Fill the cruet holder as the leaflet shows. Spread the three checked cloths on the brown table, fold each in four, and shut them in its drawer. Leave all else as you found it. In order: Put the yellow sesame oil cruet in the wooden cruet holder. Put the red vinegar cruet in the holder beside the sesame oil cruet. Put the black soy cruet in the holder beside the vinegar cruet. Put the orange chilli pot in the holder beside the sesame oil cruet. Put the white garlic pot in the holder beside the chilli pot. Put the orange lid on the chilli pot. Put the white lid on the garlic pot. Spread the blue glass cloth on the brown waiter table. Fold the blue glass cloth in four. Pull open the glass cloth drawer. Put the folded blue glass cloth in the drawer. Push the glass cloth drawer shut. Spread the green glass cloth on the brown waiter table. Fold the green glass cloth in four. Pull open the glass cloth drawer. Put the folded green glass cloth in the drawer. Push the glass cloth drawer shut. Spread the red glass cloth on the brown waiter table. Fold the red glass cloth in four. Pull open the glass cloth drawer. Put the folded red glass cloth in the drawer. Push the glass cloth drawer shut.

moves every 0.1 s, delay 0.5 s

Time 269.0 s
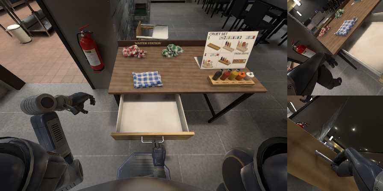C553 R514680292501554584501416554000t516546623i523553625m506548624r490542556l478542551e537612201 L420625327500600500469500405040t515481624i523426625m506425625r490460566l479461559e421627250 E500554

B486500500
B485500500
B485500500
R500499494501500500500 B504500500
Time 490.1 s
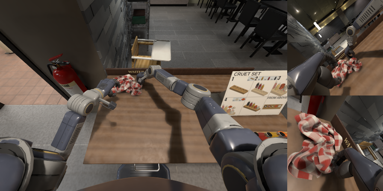C553 R492657400500600501432499574000t517553616i525557624m505544618r490540559l479540554e550587318 L456615350513590542473544414035t515478624i524429625m506428625r490460566l479461560e407621250 E500554

Ri494483492
Rt505517489
R502504498
Ri495487494m500496498
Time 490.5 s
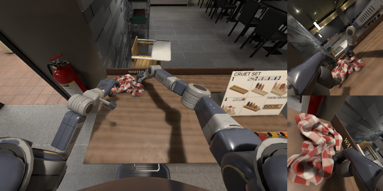C553 R491657400499600501432499574000t518557615i527552623m505542617r490541557l478541552e550587318 L456615350513590542473544414035t515478624i524429625m506428625r490460566l479461560e407621250 E500554

Rt503517489m499495497
R501499498500500500500i496486493
Ri498485493
Rm500497499
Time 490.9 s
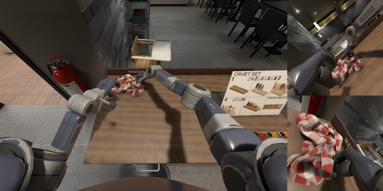C553 R491657400500600501432499574000t517558615i525549622m505540617r490543556l478542551e550587318 L456615350513590542473544414035t515478624i524429625m506428625r490460566l479461560e407621250 E500554

Rm500496498
R500500498t504517489
hold
R500498498
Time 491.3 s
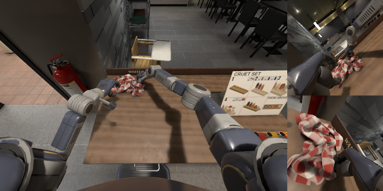C553 R491657400500600500432500574000t515559616i521550623m505538617r490543556l478542551e550587318 L456615350513590542473544414035t515478624i524429625m506428625r490460566l479461560e407621250 E500554

R501497498
R502494499
R503491499i496485492
R503488499
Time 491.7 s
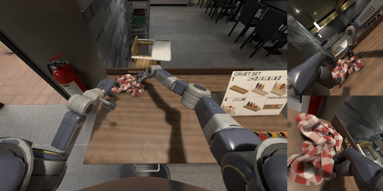C553 R491657400500600500432500574000t515559616i523549623m505539618r490543556l478542551e550587318 L456615350513590542473544414035t515478624i524429625m506428625r490460566l479461560e407621250 E500554

R502487499t505517488
R503487499
R503487498i497484492
R503487498
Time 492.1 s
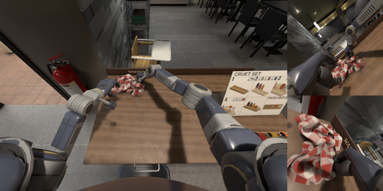C553 R492656400500600500432500574000t515560616i523549623m505539618r490543556l478542551e551586318 L456615350513590542473544414035t515478624i524429625m506428625r490460566l479461560e407621250 E500554

R503487499
R503488499
R502489499
R502491499
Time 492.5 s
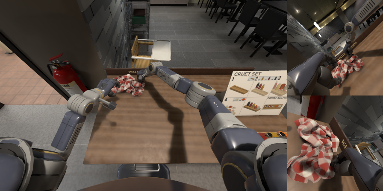C553 R493651400500600500432500574000t515560616i522550623m505539618r490543556l478542551e554585318 L456615350513590542473544414035t515478624i524429625m506428625r490460566l479461560e407621250 E500554

R501494499
hold
hold
R500499498
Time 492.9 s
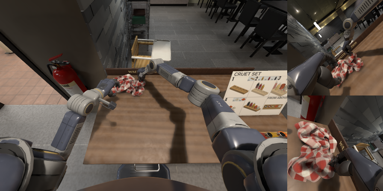C553 R494646400500600500432500574000t515560616i522550623m505539618r490543556l478542551e557583319 L456615350513590542473544414035t515478624i524429625m506428625r490460566l479461560e407621250 E500554

hold
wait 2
R503498499
R506496500
R510494500501500501500
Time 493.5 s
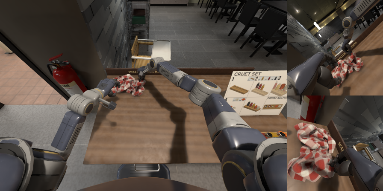C553 R494644400500600500432500574000t515560616i522550623m505539618r490543556l478542551e558582319 L456615350513590542473544414035t515478624i524429625m506428625r490460566l479461560e407621250 E500554

R514493500502500501500
R517492501502500502500e515498498
R517491501502500502500
R518491501502500502500
R518491501502500502500
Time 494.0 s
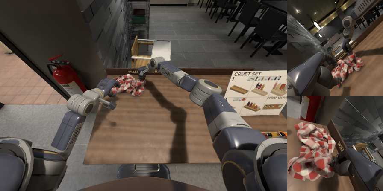C553 R495643400500600500432500574000t515560616i522550623m505539618r490543556l478542551e559582319 L456615350513590542473544414035t515478624i524429625m506428625r490460566l479461560e407621250 E500554

R518491501502500502500
R518492501502500502500
R518493501502500502500t504514490i497486494m499497498r500501499l500501499
R518493501502500502500t503508494i499489496m499500500r500501498l500501498
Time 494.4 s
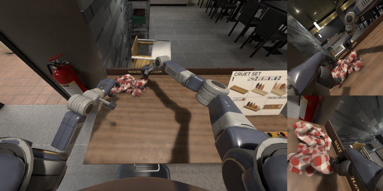C553 R501640401497600503433496574000t515560616i522550623m505539618r490543556l478542551e566582317 L456615350513590542473544414035t515478624i524429625m506428625r490460566l479461560e407621250 E500554

R518493500503501502500t501501499i499493499m499504502r500501498
R519494500503501502500t498494502i498497500m499507503r500501498l500501498
R519494500502501502500t497487505i498501501m499510505r500501498e513501493
R519495499502501502500t499486506i500501501m499511505r500500501l501499501e513501493
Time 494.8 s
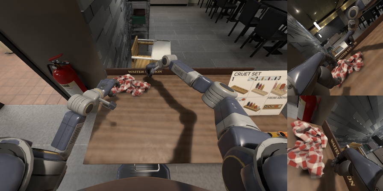C553 R509636402494600506433491573000t515560616i522550623m505539618r490543556l478542551e572583315 L456615350513590542473544414035t515478624i524429625m506428625r490460566l479461560e407621250 E500554

R519495499503501503500t499487505r500499503l501498504e512503492
R519496499503501503500r500498505l501498504
R519495500503501502500t498488504l501498504
R519495500503502502500i500501500r500499503
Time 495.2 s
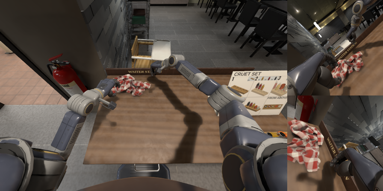C553 R517634403491599510434486574000t516557616i526550625m505540618r490544554l477543549e578584312 L456615350513590542473544414035t515478624i524429625m506428625r490460566l479461560e407621250 E500554

R517496499502501502500t497488504
R514497499502501502500i501501500
R510497500t497488503i501502500r500500501l500500501
R506497499
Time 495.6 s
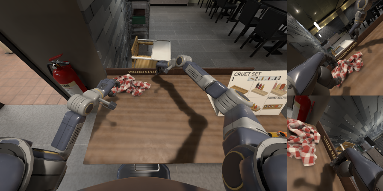C553 R525632403488598514436481574000t516554618i526552626m505543619r490542557l478541552e584586308 L456615350513590542473544414035t515478624i524429625m506428625r490460566l479461560e407621249 E500554

Rt496489503
Ri501503500
Rt496489504i502504501
Rt495483505m499511507r500499506l501499505
